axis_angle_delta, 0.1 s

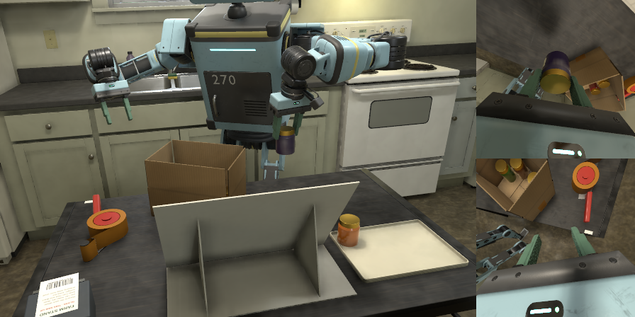R 427 -307 1023, 27 37 -89, 82 -58 1, 60. L 435 254 1019, -18 -17 -97, 69 -72 0, 54. Base. Camera 1418 447 1362, -87 -30 -39, -31 95 -3

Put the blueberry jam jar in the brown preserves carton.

right position: 0.0 0.0 0.0; rotation: 0.95 -0.30 0.09 0.1
left position: -0.4 -6.0 1.4; rotation: -0.03 0.01 -1.00 8.0; gripper: 4.4
